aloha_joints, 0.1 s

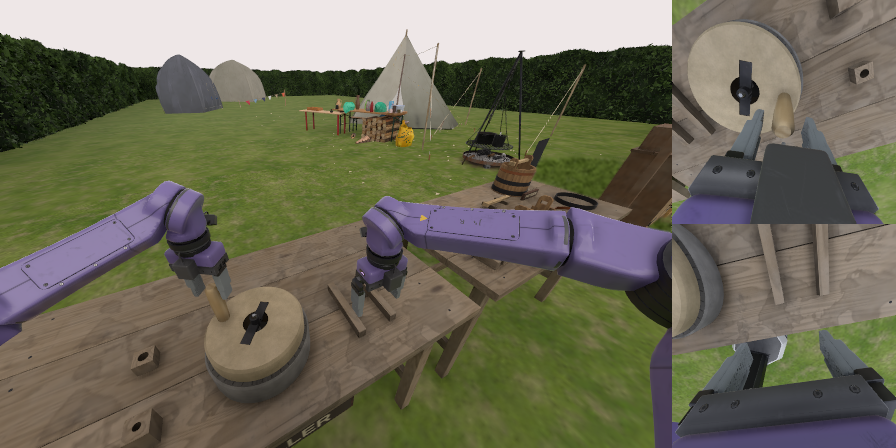R joints 130 32 61 101 93 95 4, 478 -109 194, 1 0 -100, 43 -90 0, 94. L joints 107 57 91 100 55 130 -11, 496 263 221, 0 0 -100, 15 99 0, 56. Torso joints 677. Base. Camera 140 -3 614, 85 -3 -53, -4 -100 0
[1.862, 0.988, 1.595, 1.746, 0.965, 2.263, -0.187, 0.59, 2.266, 0.553, 1.067, 1.766, 1.621, 1.660, 0.062, 1.00, 0.677, 0.000, 0.000, 0.000]

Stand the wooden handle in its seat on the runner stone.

[1.984, 0.969, 1.552, 1.676, 0.956, 2.370, -0.301, 0.59, 2.267, 0.553, 1.068, 1.767, 1.621, 1.660, 0.063, 1.00, 0.677, 0.000, 0.000, 0.000]
